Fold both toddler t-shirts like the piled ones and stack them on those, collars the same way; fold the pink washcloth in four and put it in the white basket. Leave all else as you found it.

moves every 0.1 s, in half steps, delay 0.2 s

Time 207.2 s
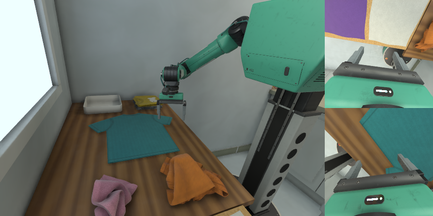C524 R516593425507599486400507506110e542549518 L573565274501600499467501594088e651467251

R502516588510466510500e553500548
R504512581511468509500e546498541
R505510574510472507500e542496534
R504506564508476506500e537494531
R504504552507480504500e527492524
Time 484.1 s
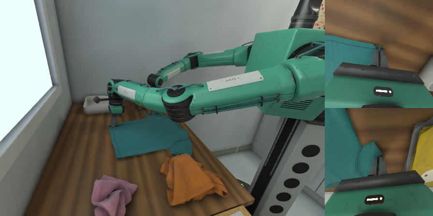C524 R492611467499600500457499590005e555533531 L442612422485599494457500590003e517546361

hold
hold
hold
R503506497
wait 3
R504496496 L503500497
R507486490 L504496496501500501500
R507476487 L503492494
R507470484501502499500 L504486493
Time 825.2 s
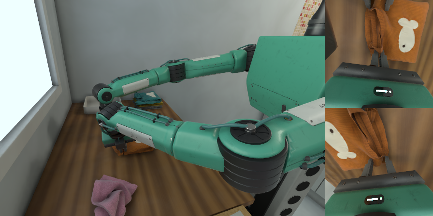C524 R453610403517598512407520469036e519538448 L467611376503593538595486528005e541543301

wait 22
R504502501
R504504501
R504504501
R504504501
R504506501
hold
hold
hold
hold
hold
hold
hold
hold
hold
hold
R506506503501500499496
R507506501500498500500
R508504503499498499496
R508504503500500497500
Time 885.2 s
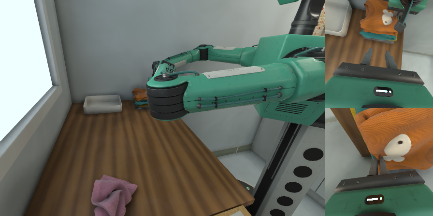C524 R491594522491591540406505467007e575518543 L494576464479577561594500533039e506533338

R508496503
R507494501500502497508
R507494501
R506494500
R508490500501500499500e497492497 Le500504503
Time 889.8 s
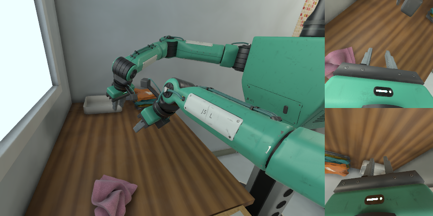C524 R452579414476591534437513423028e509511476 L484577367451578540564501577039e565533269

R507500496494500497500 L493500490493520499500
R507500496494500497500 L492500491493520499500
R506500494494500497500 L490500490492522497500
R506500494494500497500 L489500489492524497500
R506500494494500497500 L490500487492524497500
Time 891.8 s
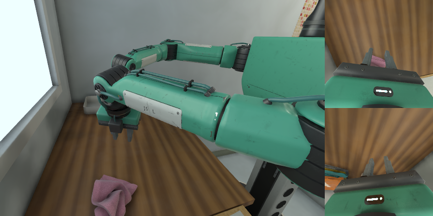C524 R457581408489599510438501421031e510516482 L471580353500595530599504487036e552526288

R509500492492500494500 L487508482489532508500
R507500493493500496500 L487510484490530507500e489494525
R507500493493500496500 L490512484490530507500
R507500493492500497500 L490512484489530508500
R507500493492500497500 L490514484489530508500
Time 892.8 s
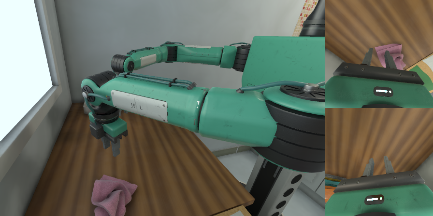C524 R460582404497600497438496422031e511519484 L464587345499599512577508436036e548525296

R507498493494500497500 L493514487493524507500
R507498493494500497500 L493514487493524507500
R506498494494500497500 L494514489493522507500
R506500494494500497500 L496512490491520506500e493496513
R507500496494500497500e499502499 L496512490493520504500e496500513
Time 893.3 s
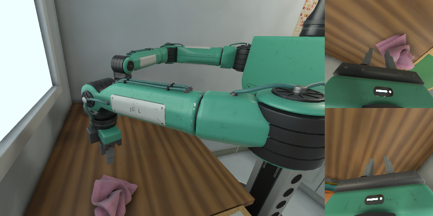C524 R461582403500600491437493422031e512520485 L462592342496600505560507421036e548526297

R507498496496500499500 L494508491494518506500e494504511
R506496494496500499500 L497510491496516504500
R506500494496500499500 L499508493496514504500
R503498497 L500504494497508503500
L501500499
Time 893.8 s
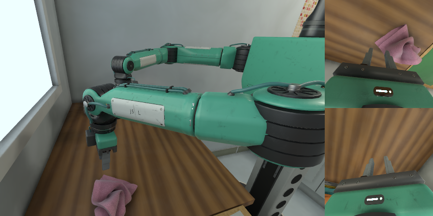C524 R462583401502599486437491423031e512521486 L460595340492600500546504411036e547526298

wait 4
L503498497
hold
hold
L504498499
hold
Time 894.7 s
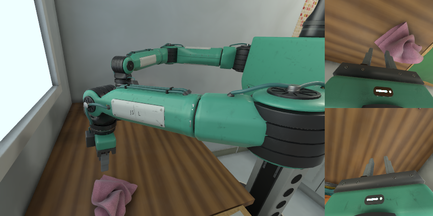C524 R462583401502599486437491423031e512521486 L460595339492600500546504411036e547526298

hold
L504504496499508499500
L503512492496516499497
R503498497 L504518490494522497500
L504520490493526499500
L504524487492528497500
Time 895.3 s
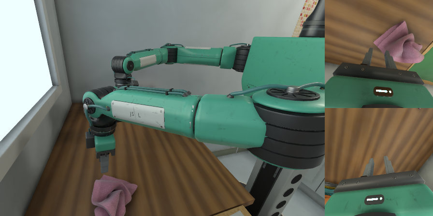C524 R462583401502599486437491423031e512521486 L460598338493600498537501407033e547527298

L504526487492530497500
L504526490492532497500
L504526493492532497497
L504524496493524496500
L503522497496514499500
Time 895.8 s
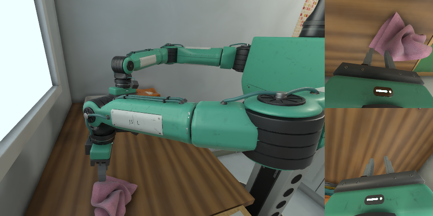C524 R462583401502599486437491423031e512521486 L460604336495600493513493401032e547530301

L503520497499508499500
L503518497499506499500
L504516499499506499500
L504512499
L503508500500502500500
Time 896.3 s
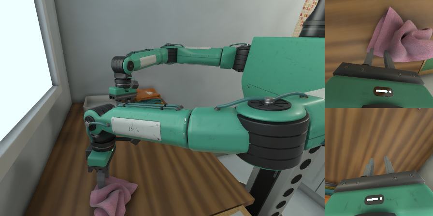C524 R462583401502599486437491423031e512521486 L461610335496599490501490401031e546533304

L503504500
hold
hold
hold
hold
hold
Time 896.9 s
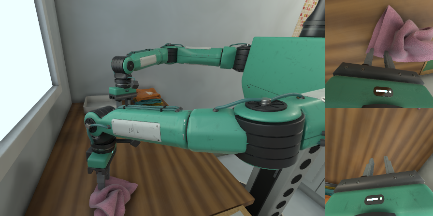C524 R462583401502599486437491423031e512521486 L461611335497599489499489401031e546534305

L503502500503500500496
hold
L504502501
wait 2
L504502501500500500495
Le496498513
L503502503
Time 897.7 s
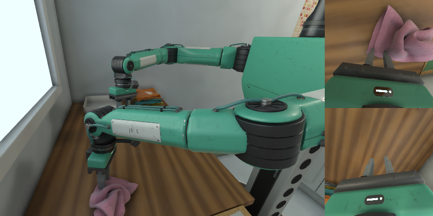C524 R462583401502599486437491423031e512521486 L461611335497599490499490401023e546534305

R503498500
hold
L503502500503500500496
L504502501
L503502503
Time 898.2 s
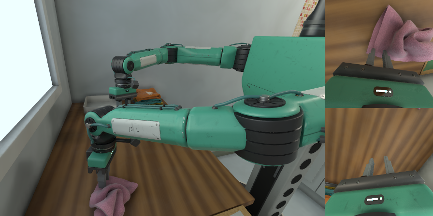C524 R462583401502599486437491423031e512521486 L461611335497599489499489401019e546533305

hold
hold
L503502500500500500496
L504502501
hold
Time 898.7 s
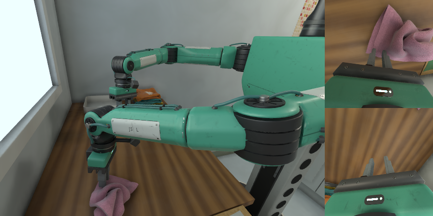C524 R462583401502599486437491423031e512521486 L460611336497599490499490401016e546533306

hold
L503502500501500501495
L504502501
L503504503
hold
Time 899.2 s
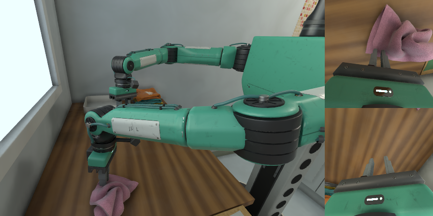C524 R462583401502599486437491423031e512521486 L461611336497599489499489401012e546533305

hold
L503502500503500500497
L504502501
L504504501
hold
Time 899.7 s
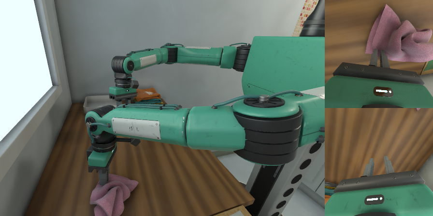C524 R462583401502599486437491423031e512521486 L461611336497599490499490401009e546533305

L504504501500498500497
L503504503
L503504503
hold
hold
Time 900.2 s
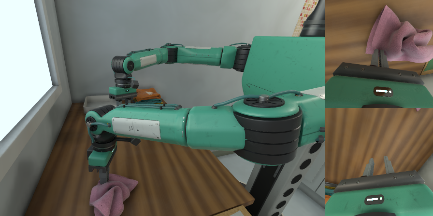C524 R462583401502599486437491423031e512521486 L461611337497599489499489401005e546533306

L504504501501500501490
hold
hold
hold
hold
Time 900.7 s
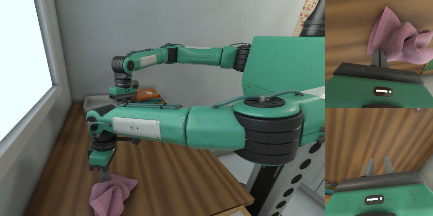C524 R462583401502599486437491423031e512521486 L461611337496599490499490401003e546533306

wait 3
L503500500
L504494499501498499500
L504488499501496499500
L504484496503494500500
L507478496503490500500
L511474494503486500500
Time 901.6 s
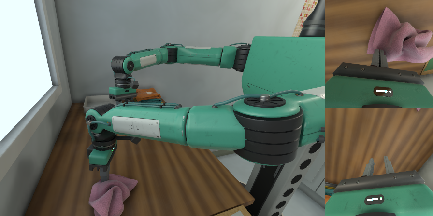C524 R462583401502599486437491423031e512521486 L461609337497600491501491400003e546532305

L516472496504480499500
L517472494504476496500
L520472492503476497500
L521472493503478497500
L521474493503480497500
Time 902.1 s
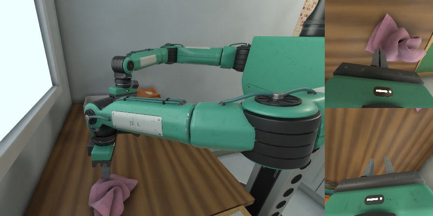C524 R462583401502599486437491423031e512521486 L464603336500600493517493402003e547529300

L520478494503484497500
L513488496501490499500
hold
hold
hold
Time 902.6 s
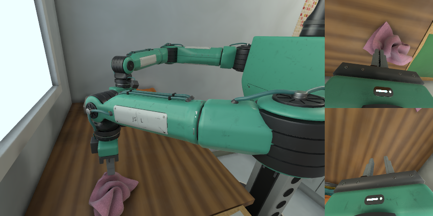C524 R462583401502599486437491423031e512521486 L467598335502600495530495405003e549527295

R501498496 L509496497500494500500e500494500
R501498490500498500500 L513492493503488500500
R502498487501496501500 L516488490503484500500
R502498487501496501500 L518488490503482500500
R500498486501496501500 L518488490501480499500
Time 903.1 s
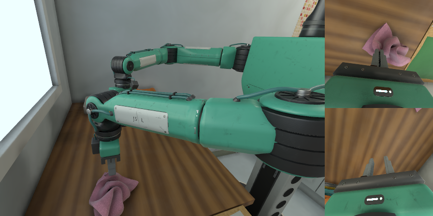C524 R461583400502599486438491422031e511521485 L469598334502600496535496407003e549526293

R502498484501496501500 L518488490503478497500
R500500483501496501500 L518488490504476499500
R502500482501496501500 L520488489504476499500
R502502479501494501500 L523488489504474499500
R502502479501494501500 L523488489503472497500
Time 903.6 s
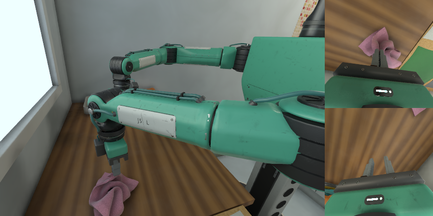C524 R461583396502599488441491420031e510521481 L473595332504600500553498415003e552525286

R500502477501494501500 L523488489503472497500
R502502476501494501500 L521488490504472499500
R500502475500496503500 L523488492504470499500e513494479
R500504472500496503500 L524490490504470499500
R500504472503494503500 L524490490504470499500
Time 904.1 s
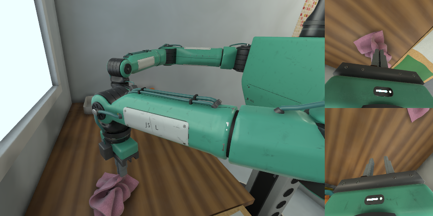C524 R461584390501599489446491417031e509522475 L479592329505600505574499433002e556525280

R502506470503494503500 L523494492504468499500
R500504469501494501500 L521496493504468499500
R500504469501494501500 L523496494504468499500
R500504469500494503500 L523496494504466499500
R502506467500494503500 L521498496504466499500
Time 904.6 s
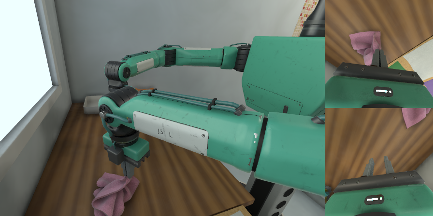C524 R460586382500600491450492414031e507523467 L484591327504599509590501457002e561525273

R500508466501494501500e495502455 L520498494504466499500e517502480
R500508463501494501500 L520498494503466500500e517500480
R500508463501496501500 L520498494503466500500e516500482
R503512463501496501500 L520498497503466500500
R502514465501494501500 L518498496503468500500
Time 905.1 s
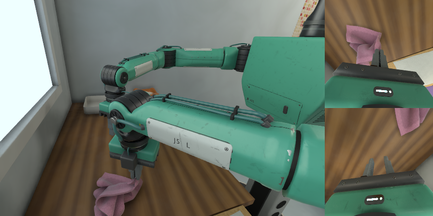C524 R460588373499600492455492411031e506523458 L488591325501599513599501484002e566525266

R502514462501494501500 L518498496503468500500
R502514462501496501500 L518500496503468500500
R502516462501496501500 L517500497504470501500
R503516463501496501500 L517500497503470500500
R503516463500496500500 L516500499504472499500
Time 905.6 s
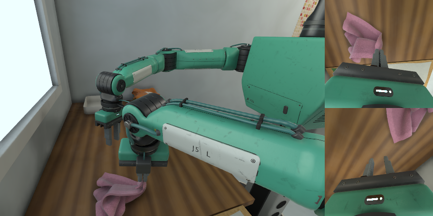C524 R460593362499600493459494409031e507526446 L493591324495599516599502516002e571526261

R503516463500496500500 L514500500503472500500
R500516466501496501500 L514500500503474500500e509496492
R502514467501496501500 L514500500503476500500e507496493
R503514469 L513500499503476500500
R503514472501498501500 L511502500503478500500
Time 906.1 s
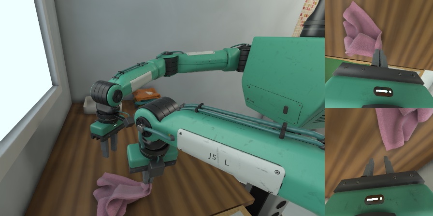C524 R460598353499600495462495408031e509529434 L497592324492598517592501539002e575525258

R502512473501496501500 L510500501503480500500
R502510476 L508500503500482500500
R503508480 L508500503500484500500
R503504489
hold
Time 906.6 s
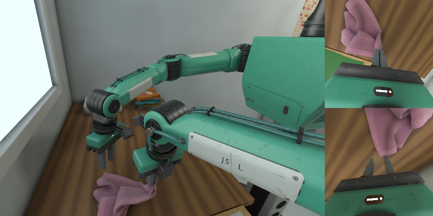C524 R460601346499600495464495407031e511531425 L499592323489598517584500554002e577526256

hold
R503498503500498500500
hold
hold
hold
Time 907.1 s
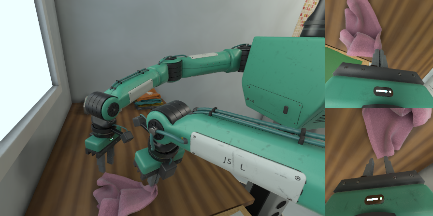C524 R460601345499600496465495406031e511531424 L499592323488598517583500556002e578526256

hold
R501498504 L501498504500498500500
R501498507
hold
hold
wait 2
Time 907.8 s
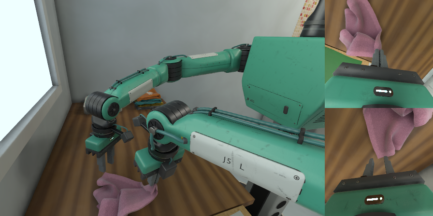C524 R460602345499600496465495406031e511531425 L499592324488598517582500557002e577526256

hold
R501504501499498501500
R501508499499496501500
R501514496500492500500e509506477
R500514494500490500500
R500516494499490501500
R500518494499490501500
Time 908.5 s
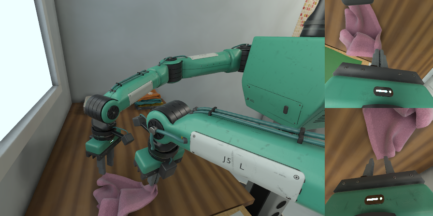C524 R459605344499600495471495405031e512532423 L499592324488598517582500557002e577526256

R500516494500490500500
R501516496500490500500
R501514496499492501500
R501510499499494501500
R500504500
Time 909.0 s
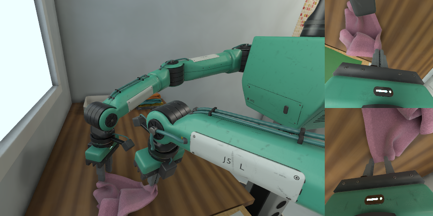C524 R459610342499600495478495403031e514535419 L499592324488598517582500557002e577526256

R501500501
hold
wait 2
R503500503
R503502503
R503504503
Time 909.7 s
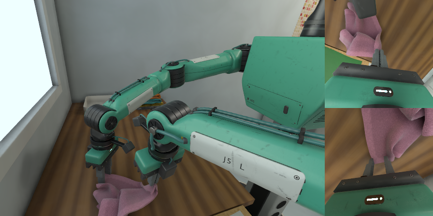C524 R459610342499600494479494402031e514536418 L499592324488598517582500557002e577526256

R503504503
L500498503
hold
R503504503
R503504503500500500494
hold
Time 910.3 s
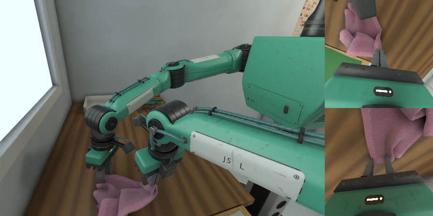C524 R459611342499600494479494402031e515536418 L499592324488598517582500557002e577526256

hold
hold
R503504503500500500496
hold
R503504503500500500495
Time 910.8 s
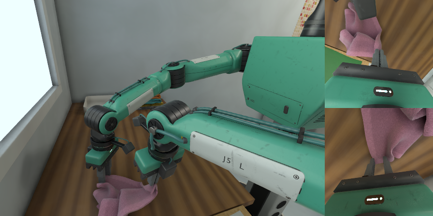C524 R459611342498600494479494402021e515537418 L499592324488598517582500557002e577526256

hold
R503504503500500500495
hold
R503504503500500500496
hold
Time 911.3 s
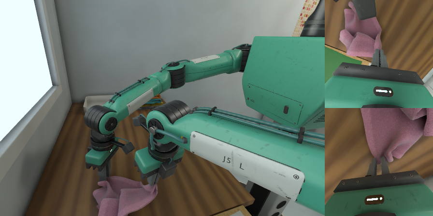C524 R459611342498600495479495402013e515536418 L499592324488598517582500557002e577526256

R503504503500500500497
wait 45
R503506503
hold
R503504503
hold
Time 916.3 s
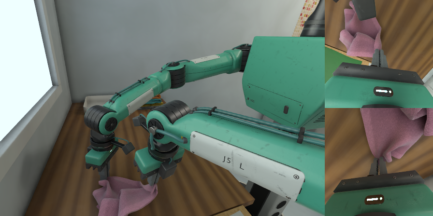C524 R459611342498600495479495402005e515536417 L499592324488598517582500557002e577526256

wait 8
R504494504499502499500 L501492501
R506486509499504499500 L501486504499498501500
R506478511499504499500 L501482504499496501500
R504470513499506499500 L503478506499494501500
R503462514499506499500 L501476504499494501500
R503460514497508497500 L500474506499494501500
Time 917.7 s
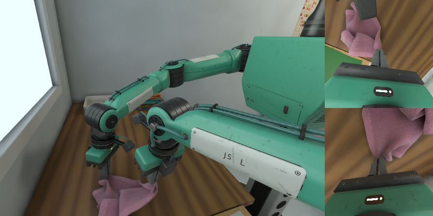C524 R459608343499600494477494403005e513535421 L499590324487598516581501558002e577525256

R501456516497508497500 L500472506499494501500
R500452517497508497500 L500468506497494503500
R500446520497510497500 L499464507497494503500
R498444521497512497500 L499462507497492503500
R496434524497516497500e491468525 L497460508497492503500
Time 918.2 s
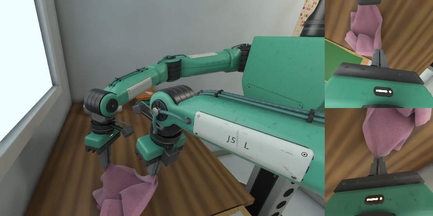C524 R459597346501600492470493405005e510530429 L499583325485598514578503562002e577522256

R494428525497520497500e491460525 L497458508494494503500
R491420531494522497500 L497456511494494503500
R491418531494522497500 L496454513494494503500
R491418534494522497500 L496454513494494503500
R490420532494522497500 L496450510494494503500e486464514
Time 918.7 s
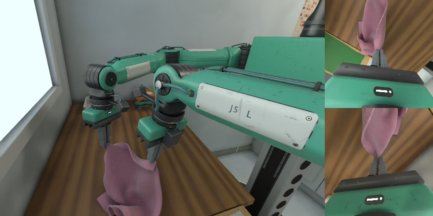C524 R457577353502599488453490412005e507520439 L497571327481598509574508567002e575516257

R491426531494520497500 L496450507494496503500e487468513
R491430528496520499500 L494450506494498503500e486474514
R494438528496518499500 L491454506494500503500e487474515
R496444527496516499500e500480525 L490454504496502501500e489474517
R497450525496516501500 L489454503496502501500e489482514
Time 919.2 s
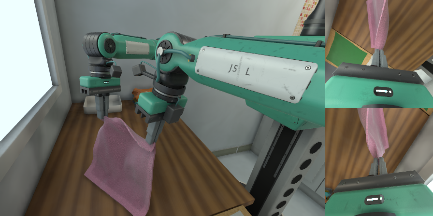C524 R454559360501599484438487422005e506512447 L495560329479598504572512569002e572508260

R498446521496516501500 L487452501496502501500e489478514
R503460523497514500500 L489458500496504501500
R501460521497512500500 L486458500
R500466520497512500500 L487462498497502500500
R503470517497512500500 L486464497496502501500
